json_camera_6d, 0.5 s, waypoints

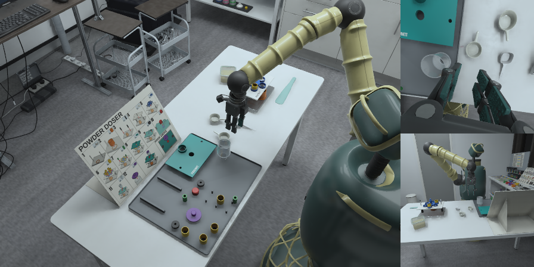R 145 -38 1426, 1 66 75, 64 -59 50, 35. Base. Camera 1185, -1 -67 -75
{"arm": {"position": [0.145, -0.038, 1.426], "rotation": [-0.771, -0.476, 0.424, 0.637, -0.586, 0.501], "gripper": 0.035}, "base": [0.000, 0.000, 0.000]}

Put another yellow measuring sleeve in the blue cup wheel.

{"arm": {"position": [0.101, 0.122, 1.318], "rotation": [-0.755, -0.490, 0.436, 0.656, -0.565, 0.501], "gripper": 0.035}, "base": [0.000, 0.000, 0.000]}
